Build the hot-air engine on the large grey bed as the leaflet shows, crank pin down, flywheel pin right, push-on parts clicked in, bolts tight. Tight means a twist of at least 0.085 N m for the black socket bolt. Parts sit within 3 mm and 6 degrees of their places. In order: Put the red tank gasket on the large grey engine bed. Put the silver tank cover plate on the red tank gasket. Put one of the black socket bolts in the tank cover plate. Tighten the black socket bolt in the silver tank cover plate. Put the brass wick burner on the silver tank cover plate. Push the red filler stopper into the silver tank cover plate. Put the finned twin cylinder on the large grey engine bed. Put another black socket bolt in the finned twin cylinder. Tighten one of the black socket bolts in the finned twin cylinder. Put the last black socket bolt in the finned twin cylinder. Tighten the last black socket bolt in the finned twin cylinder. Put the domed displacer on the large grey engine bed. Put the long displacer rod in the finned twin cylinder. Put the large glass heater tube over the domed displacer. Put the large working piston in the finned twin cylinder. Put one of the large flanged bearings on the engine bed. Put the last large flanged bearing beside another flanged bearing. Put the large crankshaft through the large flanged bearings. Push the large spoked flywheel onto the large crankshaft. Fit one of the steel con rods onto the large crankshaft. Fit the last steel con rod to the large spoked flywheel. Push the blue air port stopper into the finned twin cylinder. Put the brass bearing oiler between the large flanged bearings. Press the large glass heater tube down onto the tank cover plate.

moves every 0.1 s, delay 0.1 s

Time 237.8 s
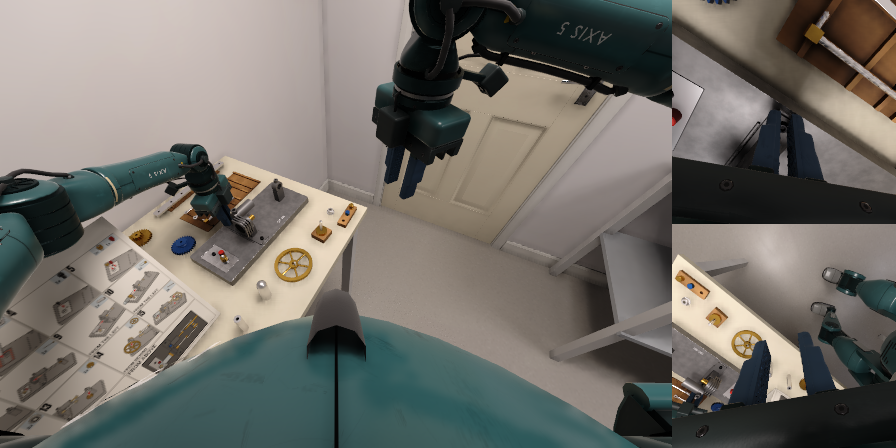C550 R529568321499600498547499412028e600526302 L428643368508600499521500598008e412561299 E500550

L500500500500545500500
L500500499500528500500
hold
L499500497500502500500
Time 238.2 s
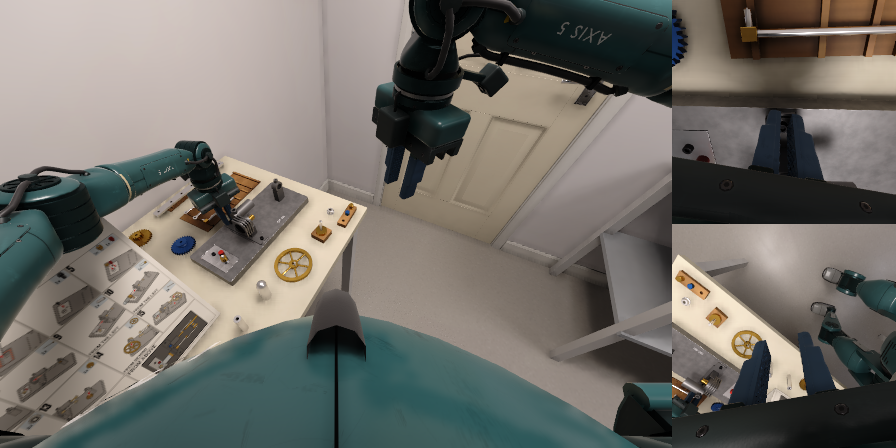C550 R529568321499600498547499412028e600526302 L428643369506600495567499575008e416562301 E500550

hold
hold
L500500498499519500500
L500500498499536500500
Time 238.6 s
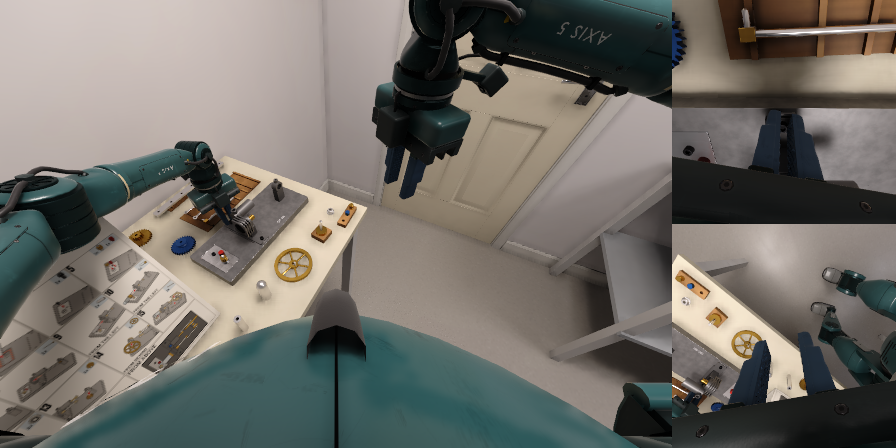C550 R529568321499600498547499412028e600526302 L428643369506600496570499571008e416561301 E500550

L500500498500526500500
hold
hold
hold
